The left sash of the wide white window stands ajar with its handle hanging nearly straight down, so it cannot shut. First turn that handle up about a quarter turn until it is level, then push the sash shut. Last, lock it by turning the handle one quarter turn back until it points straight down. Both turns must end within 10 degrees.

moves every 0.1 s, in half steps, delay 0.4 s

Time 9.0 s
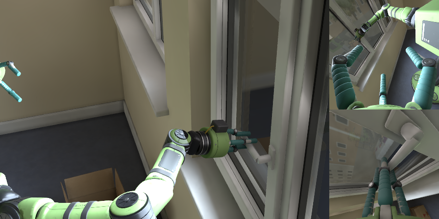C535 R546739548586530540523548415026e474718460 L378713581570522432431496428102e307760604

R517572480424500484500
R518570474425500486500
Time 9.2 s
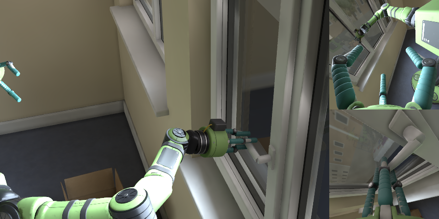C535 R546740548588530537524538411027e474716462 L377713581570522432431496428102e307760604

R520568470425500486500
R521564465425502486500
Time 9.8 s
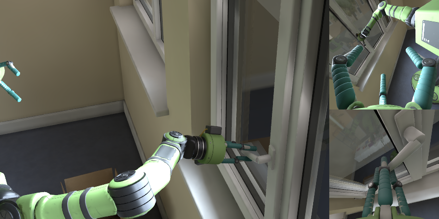C535 R547749546592532523526494404027e474711470 L377713582570522432431496428102e307760604

R525546447425504483500
R527542443425504483500
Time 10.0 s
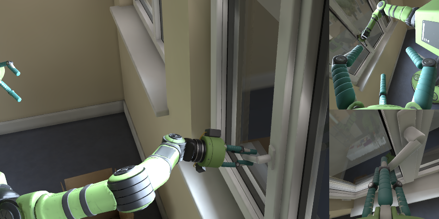C535 R547752545593532518526479406028e473709472 L377713582570522432431496428102e307760604

R528538440425506483500
R526532438425506483500
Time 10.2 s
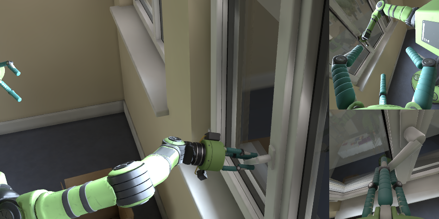C535 R548754543594530514525464410028e473709474 L377713582570522432431496428102e307760604

R527528435427506482500
R526522434427506482500
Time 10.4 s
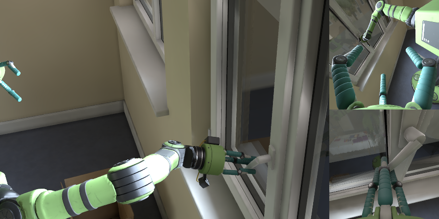C535 R548756541596528510523451416028e473708476 L378713582570522432431495428102e308760604

R527516433427508482500
R527510433429508481500
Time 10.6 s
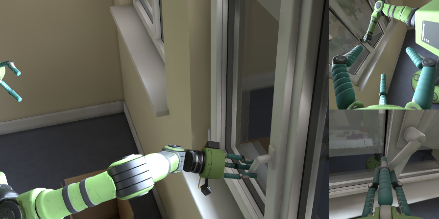C535 R549758538597525506521438424028e473707478 L378713583570522432431495428102e308760604

R526506434431508481500
R523502443444508484500
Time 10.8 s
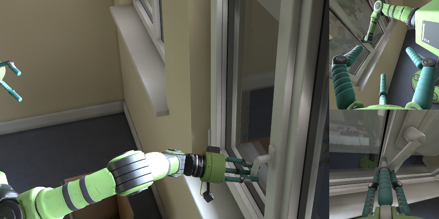C535 R550759535597522503518427434028e472706480 L378713583570522432431495428102e308760604

hold
hold
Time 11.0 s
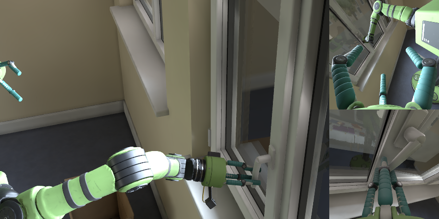C535 R551760532598519500515418445028e472705483 L378713583570522432431495428102e308760604

hold
hold
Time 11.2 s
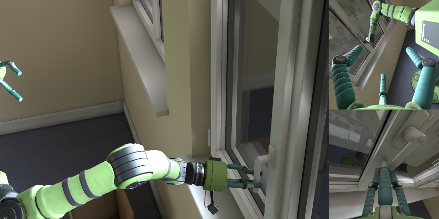C535 R551761530599515497512411457028e471705484 L378713583570522432431495428102e308760604

hold
R513500478496506498500e504506499
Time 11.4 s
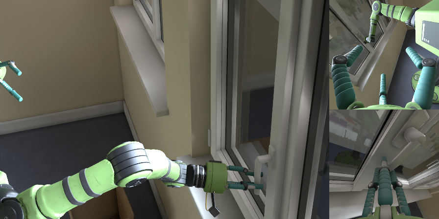C535 R552761529599514497512410459028e471705485 L378713583570522432431495428102e308760604

R510500487510506503523
R509500488512506503500
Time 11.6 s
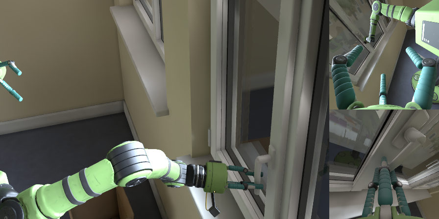C535 R552761529599514497512409459028e471705485 L378713583570522432431495428102e308760604

hold
hold
R492506503
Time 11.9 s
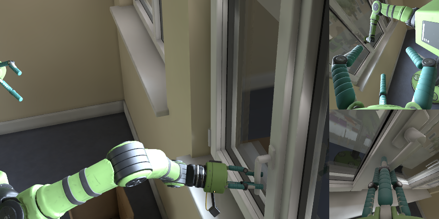C535 R552760529599514497512410459030e471705484 L378713583570522432431495428102e308760604

R474502502
R450496502498502501540
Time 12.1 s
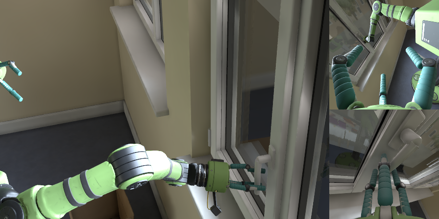C535 R553760528599515496512412454051e472705484 L379713581570522432431496428102e307760604

R420488499500502500540
R396484500500500500540
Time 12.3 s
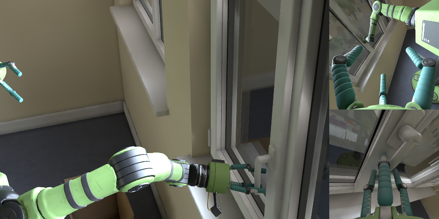C535 R553760528599516495512412453051e472705484 L379713581570522432431496428102e307760604

R381480504499500498528
R376480504e480468500
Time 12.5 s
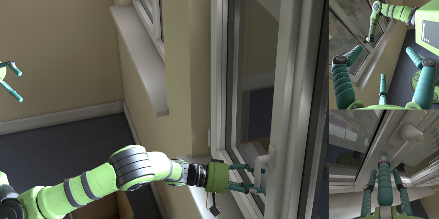C535 R551760529599516495512412454052e471704484 L379713582570522432431495428102e307760604

R389482505
R412486503
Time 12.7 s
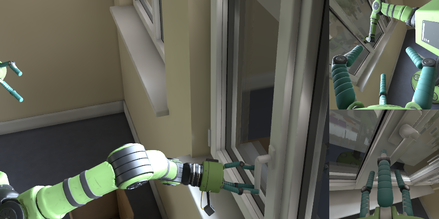C535 R545760528599516495512412454087e470702483 L379713582570522432431495428102e307760604

R446490500
R472496499
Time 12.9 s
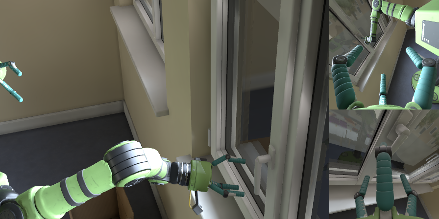C535 R536758529599516495512412454102e468699483 L379713581570522432431496428102e307760604

hold
hold
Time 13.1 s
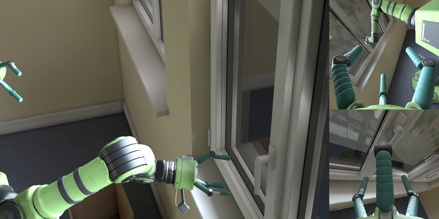C535 R527756530599516495512412454102e467697483 L378713582570522432431495428102e308760604

hold
hold
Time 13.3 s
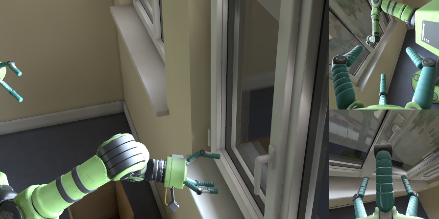C535 R523756529599516495512412454102e467696484 L379713582570522432431495428102e308760604

hold
hold
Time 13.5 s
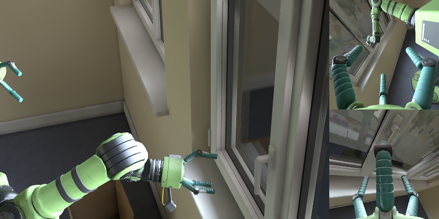C535 R522756529599516495511412454102e466696484 L379713581570522432431495428102e308760604

hold
hold
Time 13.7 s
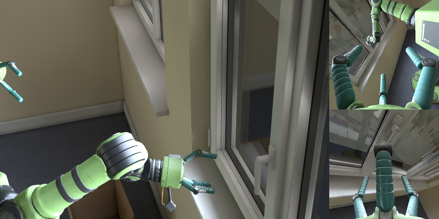C535 R522756530599516495511412454102e466696484 L379713582570522432431495428102e308760604

hold
hold
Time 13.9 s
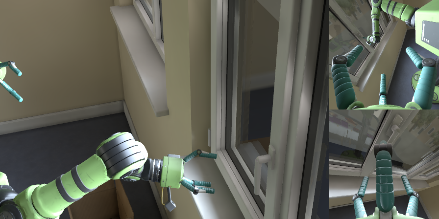C535 R522756530599516495511412454102e466696484 L379713582570522432431495428102e308760604

hold
hold
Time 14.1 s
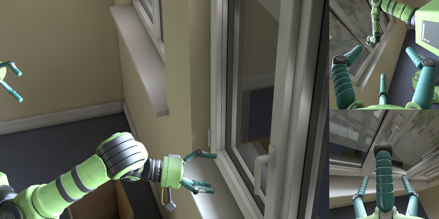C535 R522756530599516495511412454102e466696484 L379713582570522432431495428102e308760604

hold
hold
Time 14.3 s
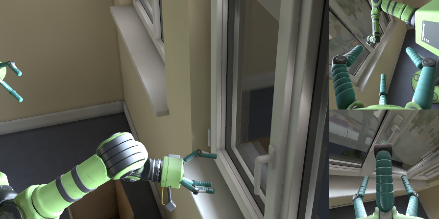C535 R522756530599516495511412454102e466696484 L379713582570522432431495428102e308760604

hold
hold
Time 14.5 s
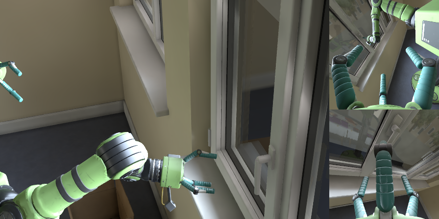C535 R522756530599516495511412454102e466696484 L379713582570522432431495428102e308760604

done
